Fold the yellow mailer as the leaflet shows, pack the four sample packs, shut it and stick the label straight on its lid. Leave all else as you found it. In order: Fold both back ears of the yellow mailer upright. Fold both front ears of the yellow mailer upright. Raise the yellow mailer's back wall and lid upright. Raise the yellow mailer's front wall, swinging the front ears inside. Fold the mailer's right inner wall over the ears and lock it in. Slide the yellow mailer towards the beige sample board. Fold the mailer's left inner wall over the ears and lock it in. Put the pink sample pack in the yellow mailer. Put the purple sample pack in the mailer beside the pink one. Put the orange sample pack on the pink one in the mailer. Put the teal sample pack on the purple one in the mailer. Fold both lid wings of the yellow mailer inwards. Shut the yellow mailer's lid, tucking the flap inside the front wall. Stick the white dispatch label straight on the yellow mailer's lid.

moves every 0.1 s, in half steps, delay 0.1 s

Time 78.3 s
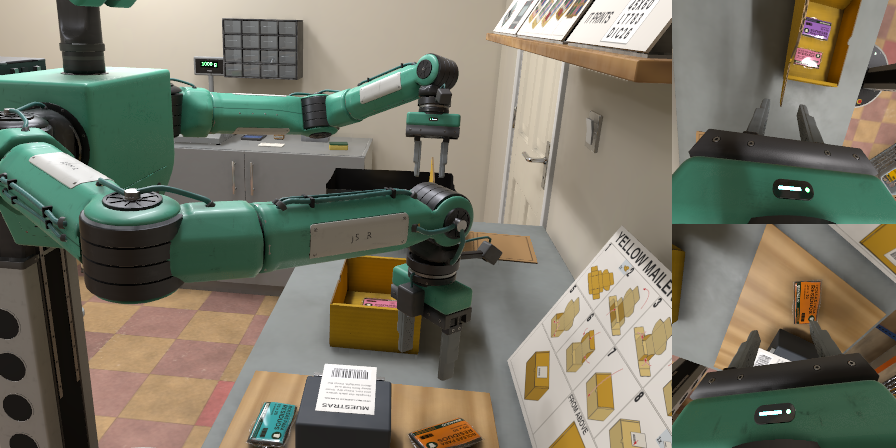C519 R532619432499600501556501417074e445560395 L548581561496595469401500514041e486562637

R520572475498494498500e519526519
R507554491
R500518500
hold
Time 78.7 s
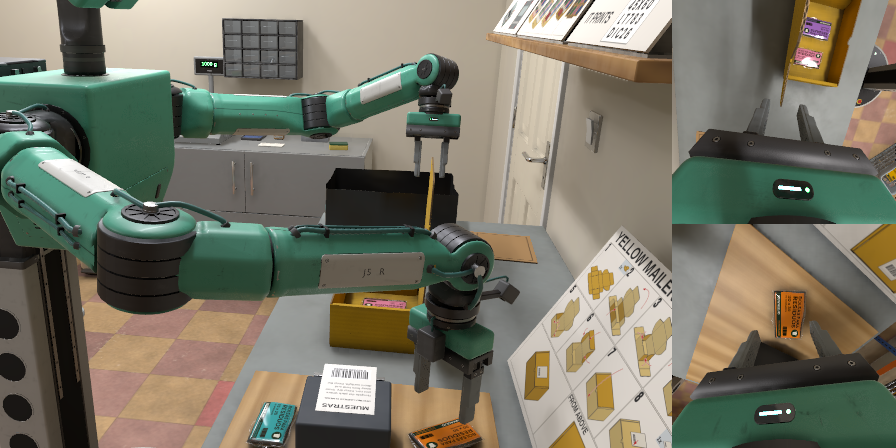C519 R536630426499600500559500419074e448564398 L548581561495595469401500514041e486562637

hold
hold
hold
R500498502
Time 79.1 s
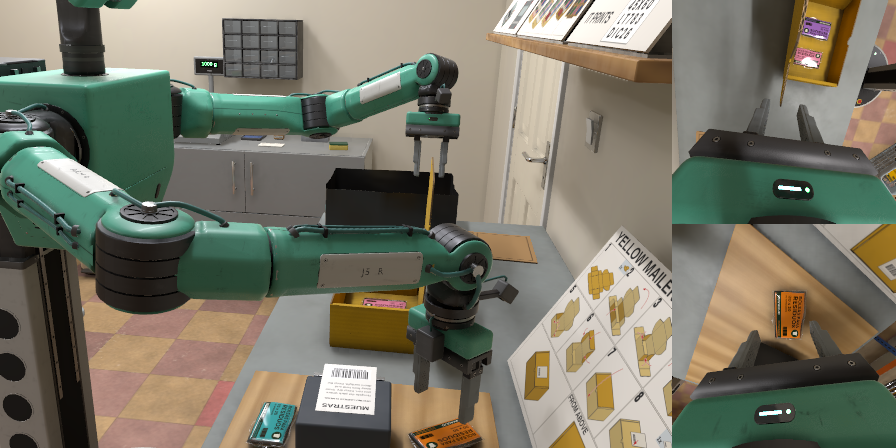C519 R536630426500600500559500419074e447564397 L548581561496595469401500514041e486562637

R501498504
hold
hold
hold
R497516494502514500500
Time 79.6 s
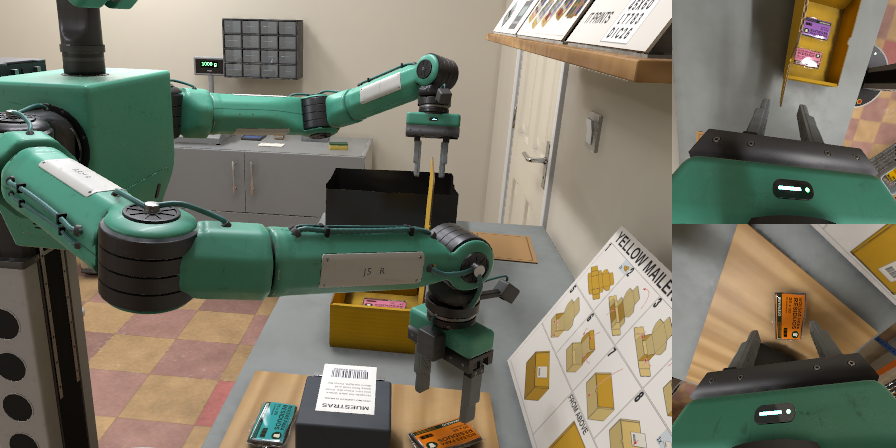C519 R536630427500600500559500419074e448564398 L548581561495595469401500514041e486563637

R496534488502528500500
R498552488500528500500
R499556492500520500500 L498498500
R497542496
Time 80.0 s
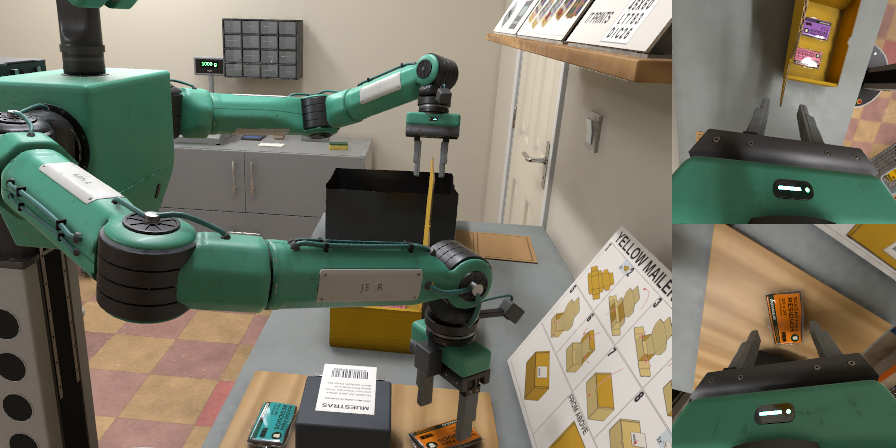C519 R536637425500600500546500411074e448568398 L548581561496595469401500514041e486563637

R498518498
hold
hold
R498498500500500500460
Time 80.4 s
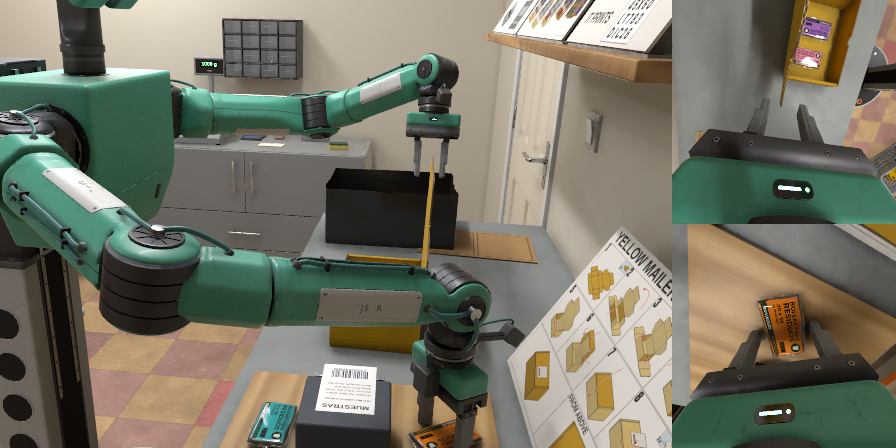C519 R536643424500600500543500410074e448570399 L548581561496595469401500514041e486562637

R498498500500500500460
R498498500500500500460
R498498500500500500490
R498498500500500500490
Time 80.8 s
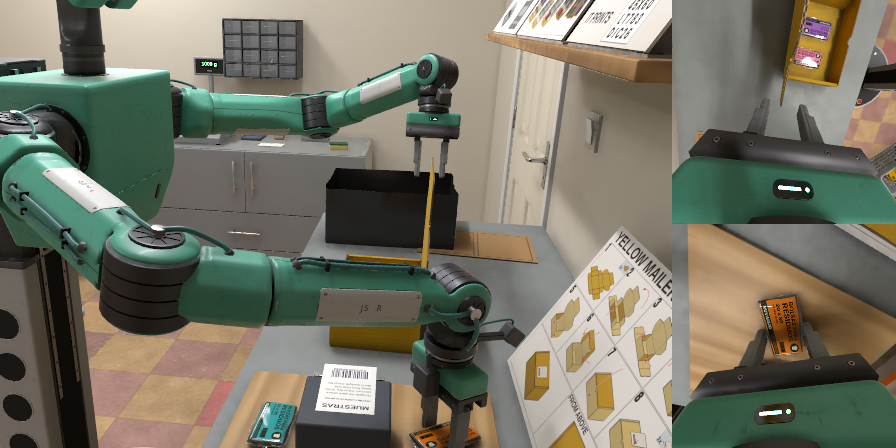C519 R536643424500600500543500410050e448571399 L548581562496595469401500514041e486562637

R496498501500500500490
R498498500500500500490
R498498500500500500490
hold
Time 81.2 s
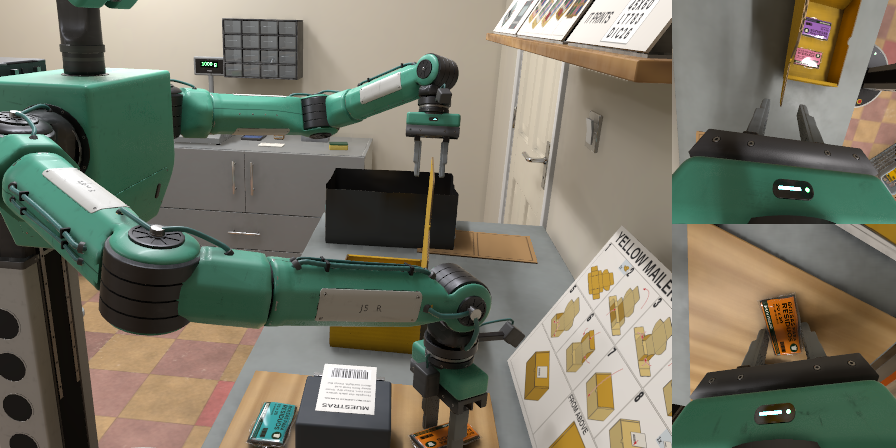C519 R536643424500600500543500410048e448571399 L548581562496595469401500514041e486562637

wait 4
R496498501
hold
hold
hold
R498452500e506476501
R496408501e501456494
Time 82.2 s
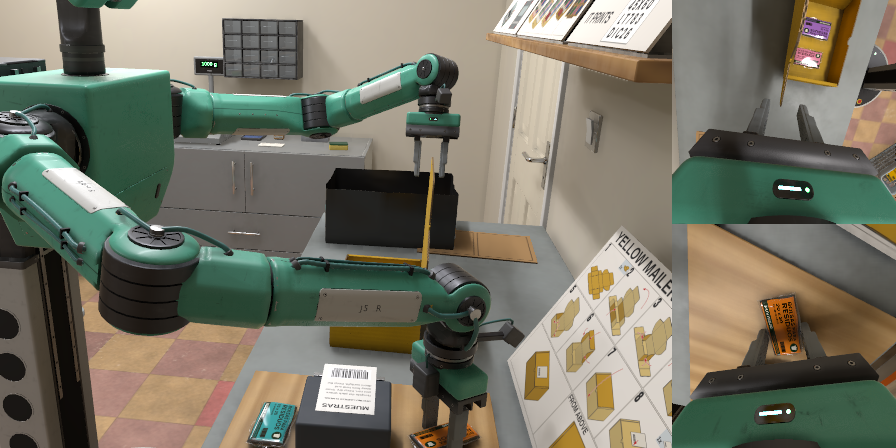C519 R536643424499600500543501410048e448571399 L548581561495595469401500514041e486562637

R494386503
R490396512500502500500
R471426537500506500500
R452460566500510500500
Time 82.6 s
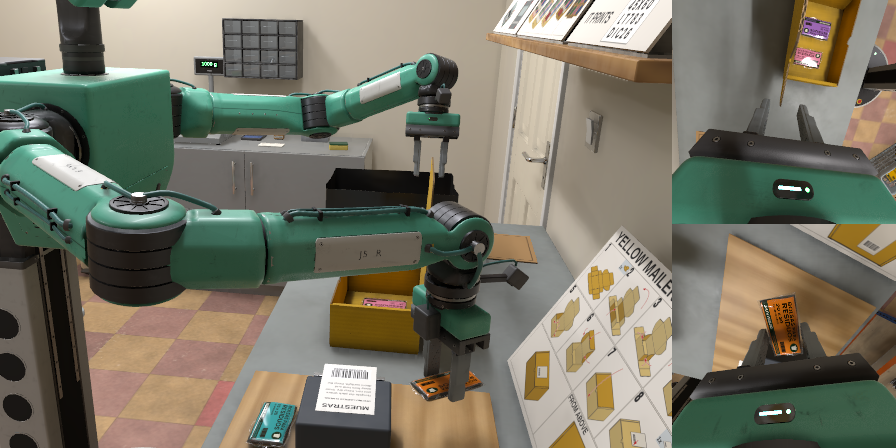C519 R535620426500600500542500409048e446561396 L548581562496595469401500514041e486562637

R438484582500512502500e493494493
R435492587500514502500e495498497
R435498591500514502500e502498502
R440500594500514502500
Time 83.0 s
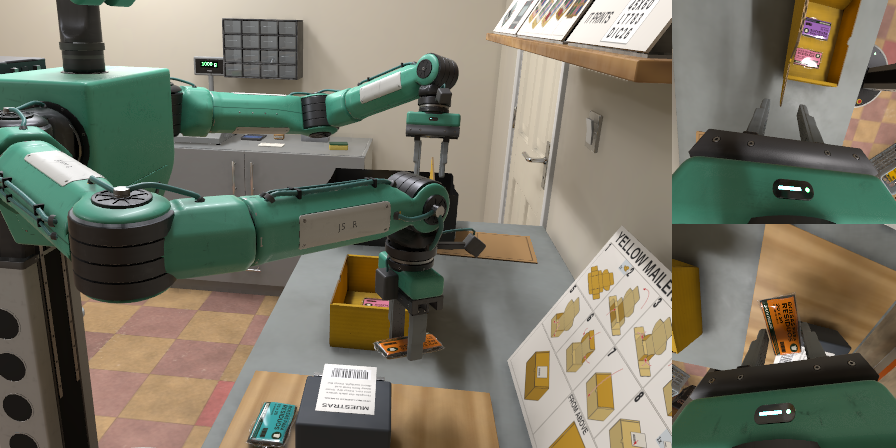C519 R522617443500600500533500406048e443559393 L548581561495595469401500514041e486562637

R450500599500516502500
R467496602502516500500
R482500606502516500500
R496500608500516500500
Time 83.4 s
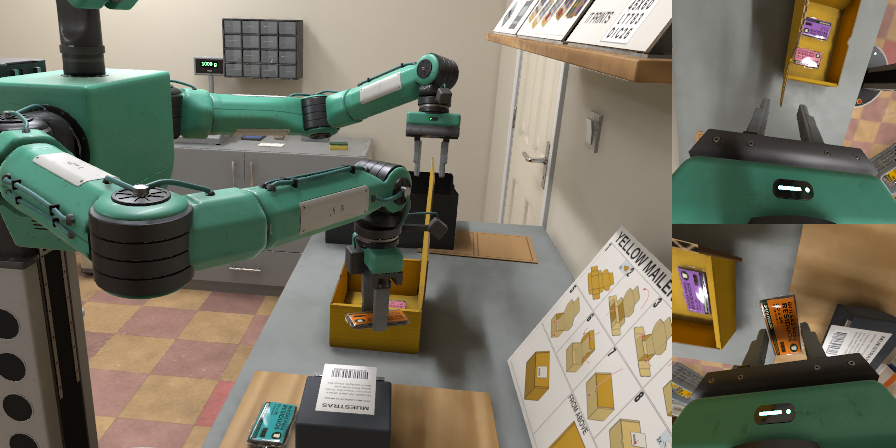C519 R514617464500600500522500402048e447559397 L548581562495595469401500514041e486563637

R507500610500516502500e562502571
R511500608500516500500e561500578
R511498608500518500500e555504579
R508498606502516500500e551504581
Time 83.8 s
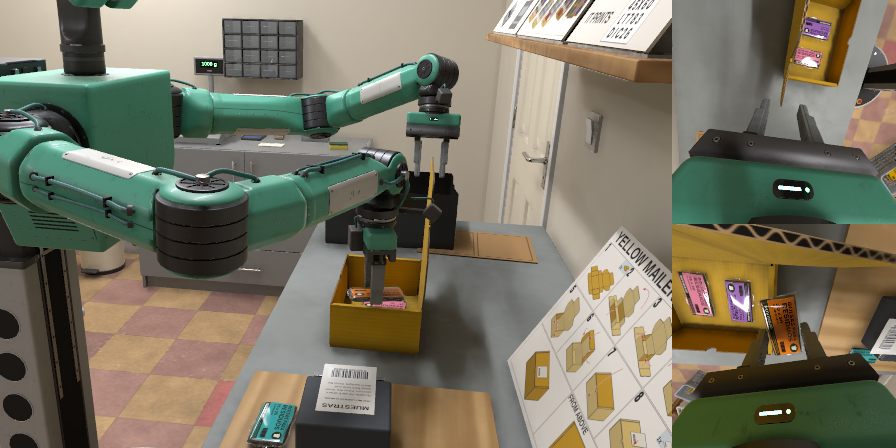C519 R516617488500600499510499400048e459560411 L548581562495595469401500514041e486562637

R511498608502516500500
R510500606500516498500
R511498608500516498500
R510502606502516500500
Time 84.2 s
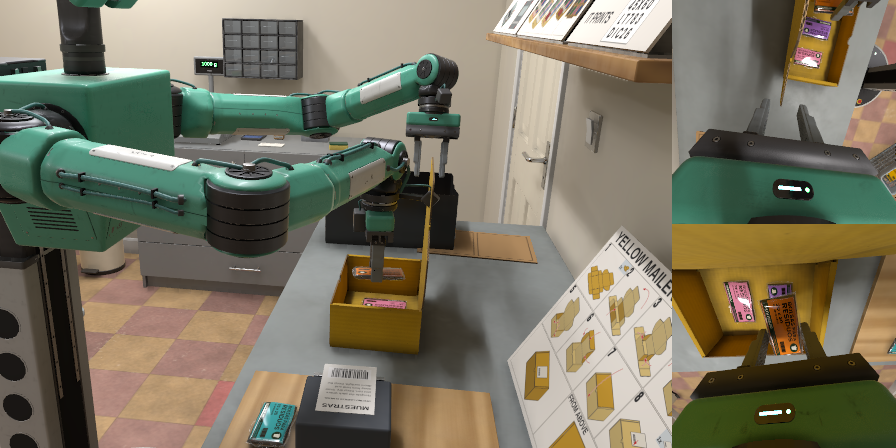C519 R518617511500600499497499400048e469560429 L548581562495595469401500514041e486562637

R509514598502516500500e528510593
R509534584502514500500e521518584
R506564550502508498500e511534555
R500590516e499548522
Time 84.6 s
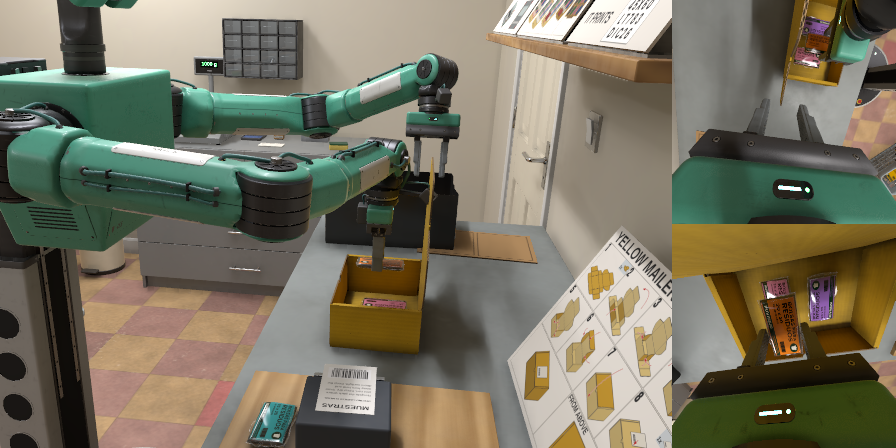C519 R521623531499600500486500401048e476563448 L548581562496595469401500514041e486562637

R498592498
R497574496
R498544498500500500500
R498518498500500500516
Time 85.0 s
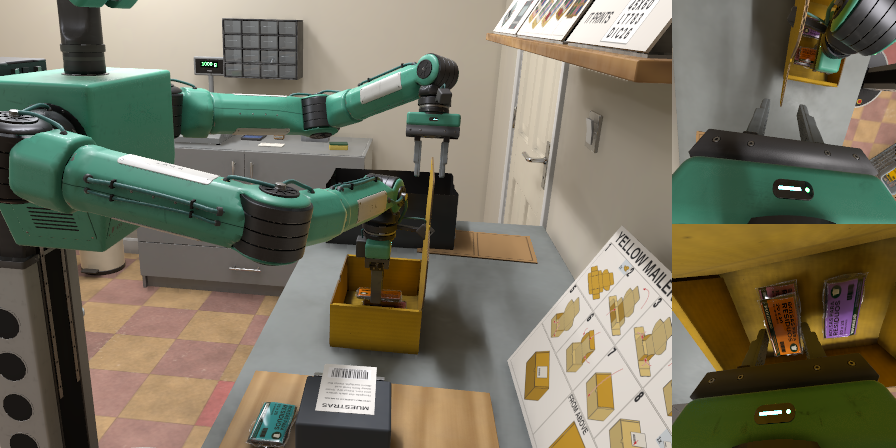C519 R521641532500600500486500401048e475572451 L548581562495595469401500514041e486562637

R498502498
hold
hold
hold
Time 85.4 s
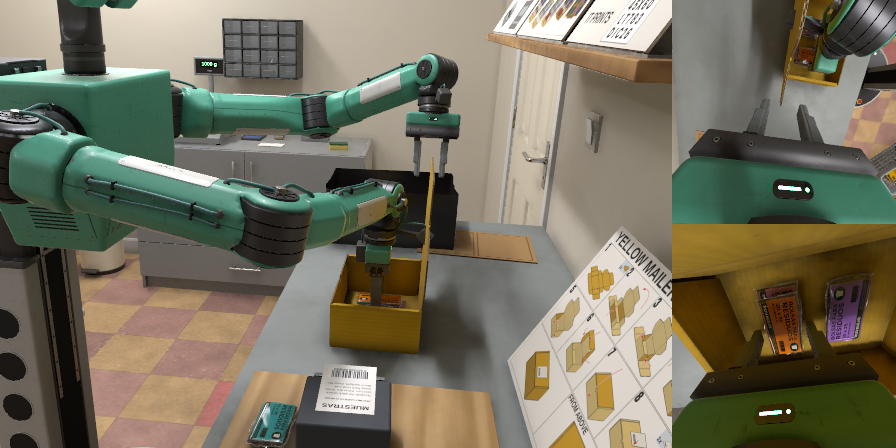C519 R521642532500600500486500401064e475574451 L548581562496595469401500514041e486562637

hold
hold
hold
R497498496
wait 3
R498454498
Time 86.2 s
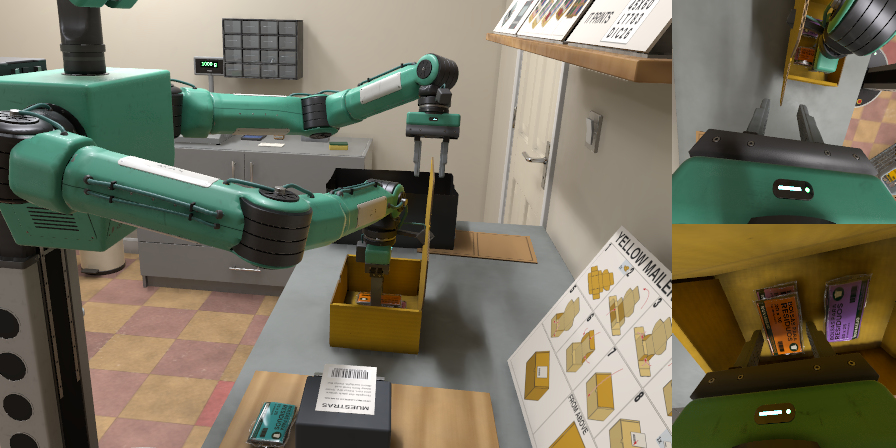C519 R521642531500600500486500401064e475574451 L548581562495595469401500514041e486562637

R495408497e507452495
R495388493500498500500e507442491
R489400483500492500500e501452482
R479432457500480500500e493464457
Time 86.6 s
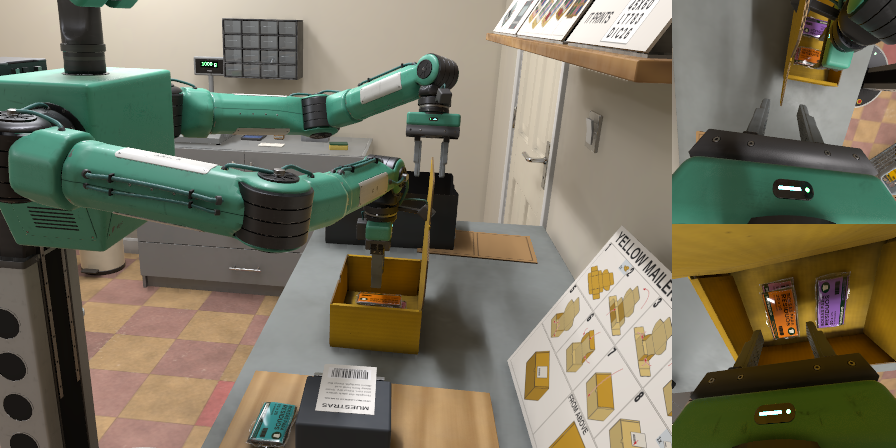C519 R521627531500600500487500401064e475566449 L548581562495595469401500514041e486562637

R469468430500470500500
R463490417500466500500
R463496415500464500500
R461500417498462500500
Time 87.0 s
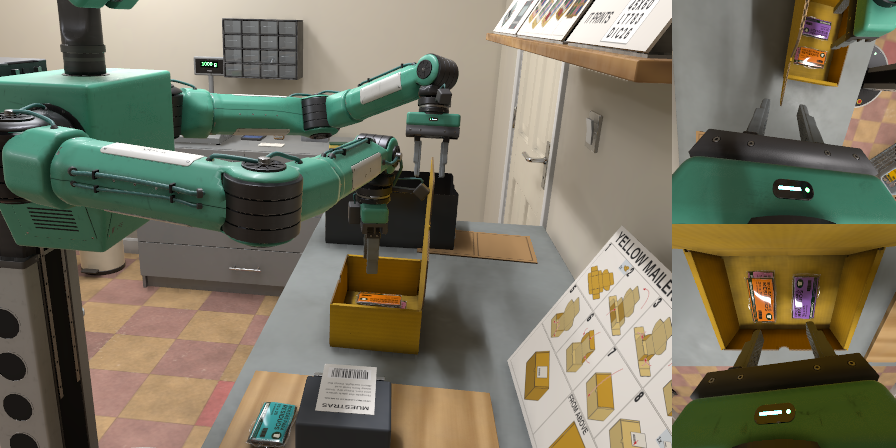C519 R515618518500600500506500400064e472561435 L548581562495595469401500514041e486562637

R461500417498462500500
R461500417500464500500e460496425
R463500415500464500500
R463500417500462500500
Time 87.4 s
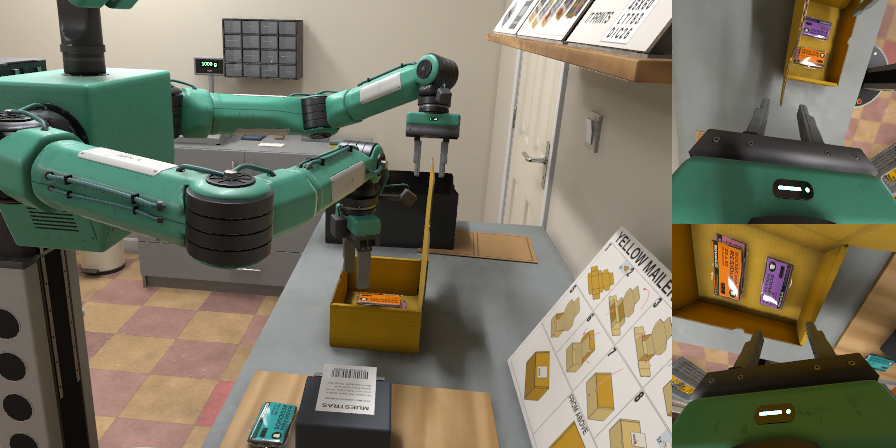C519 R508618501501600500533500406064e464560418 L548581562495595469401500514041e486562637

R461500417500462502500
R461498419498464502500
R463498417498464500500
R463500417500464500500e440494440
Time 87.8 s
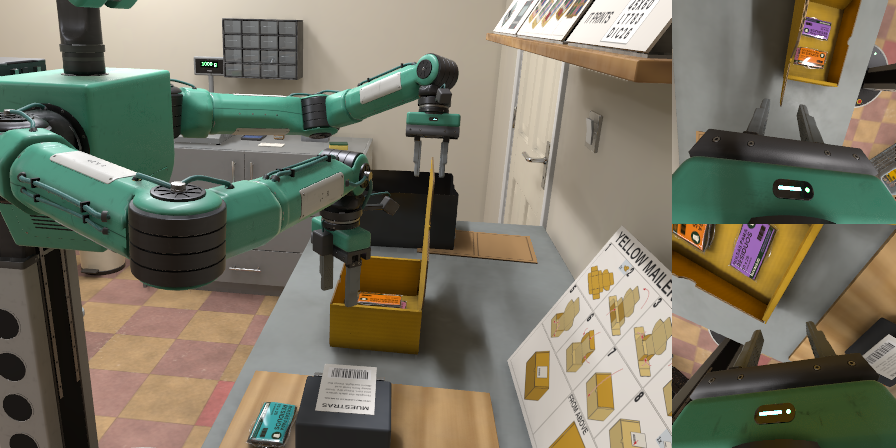C519 R500618483500600500558500418064e453560403 L548581562495595469401500514041e486562637

R463500417500464500500e436490441
R463498419500464500500
R463500419498464500500
R463498419498464500500
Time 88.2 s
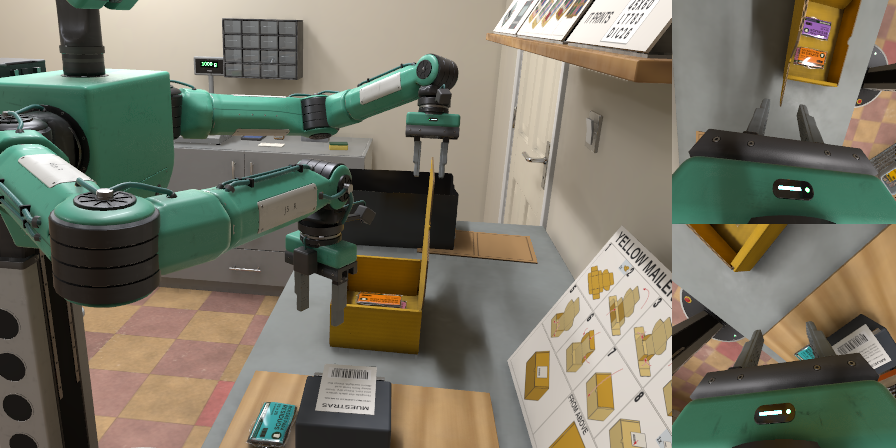C519 R492618465500600501578500437064e438559389 L548581562495595469401500514041e486563637

R461500419500462500500
R463498419500462500500
R463500419500464500500e421492462
R463504419498464500500e422490466
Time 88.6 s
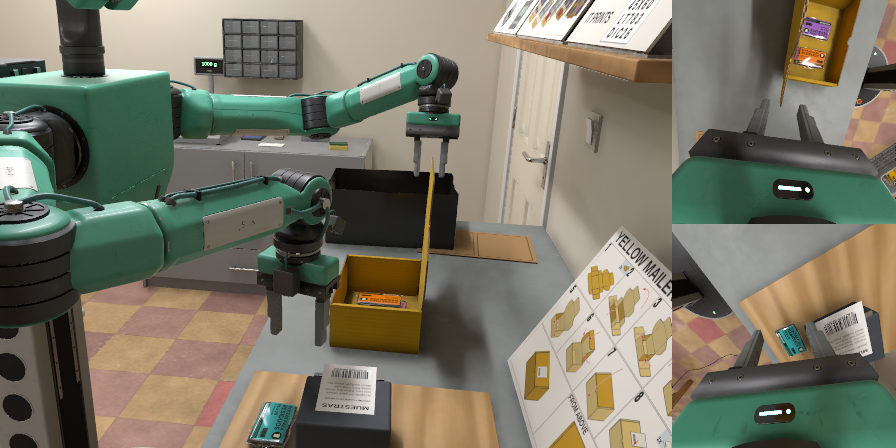C519 R484618448500600501592500461064e421559379 L548581561495595469401500514041e486563637

R464512425498466498500
R473544445500474498500
R485572470500486500500
R494556489
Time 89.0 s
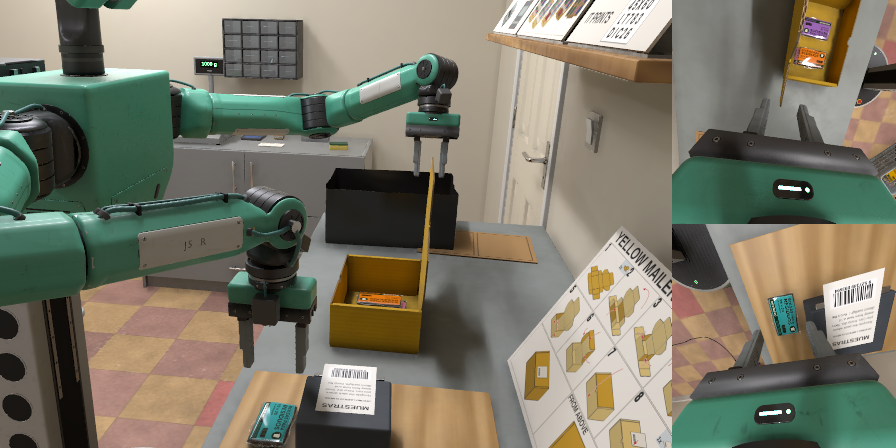C519 R477622432500600500599500484064e406559373 L548581561496595469401500514041e486563637

R498520498
hold
hold
R498496502
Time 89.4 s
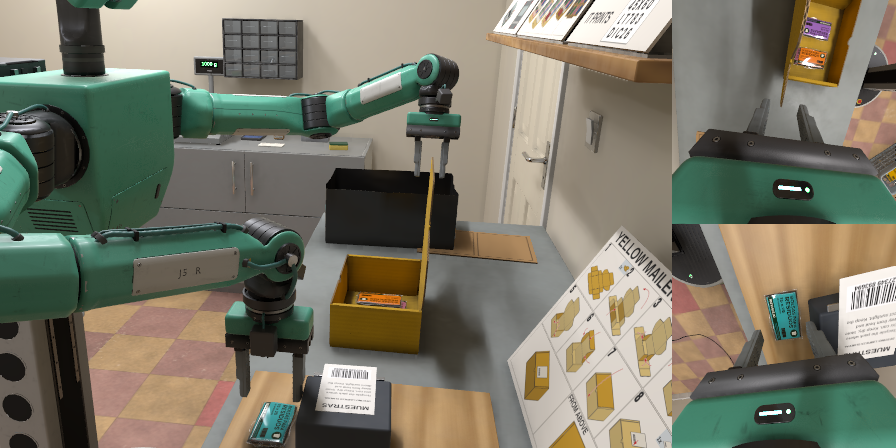C519 R477630430500600500599500486064e405561373 L548581561495595469401500514041e486563637

hold
R501498504
R501498504
R501498504
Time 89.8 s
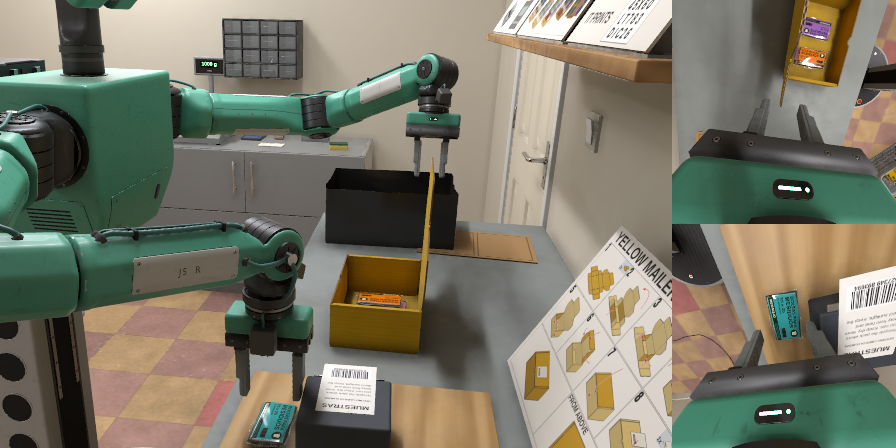C519 R477630431500600500599500486064e405561373 L548581561496595469401500514041e486563637

hold
hold
hold
R495524495500500500497
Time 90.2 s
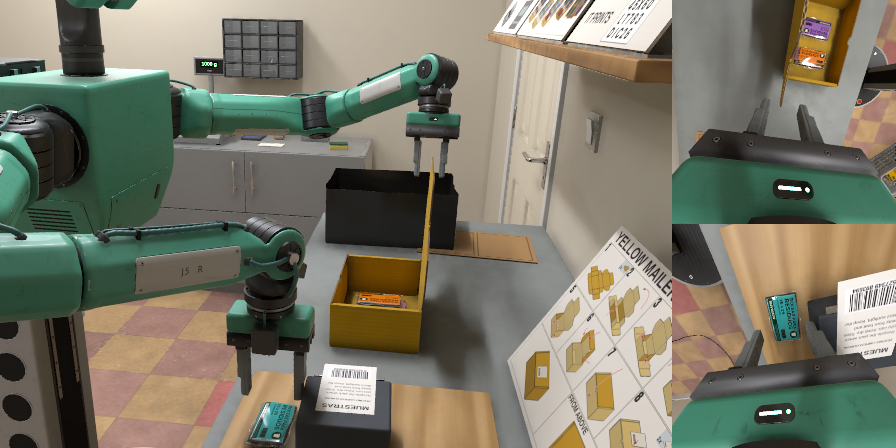C519 R477630431500600500599500486064e405561373 L548581561496595469401500514041e486563637

R495550491500502500500
R495556493
R497548496
R498530500
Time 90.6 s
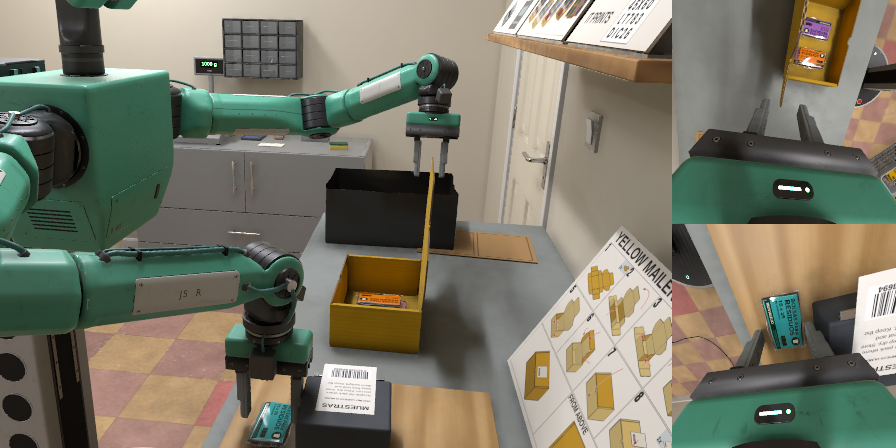C519 R476640429500600500599500485061e405564373 L548581561496595469401500514041e486563637

R498514502
hold
hold
R498498500500500500460
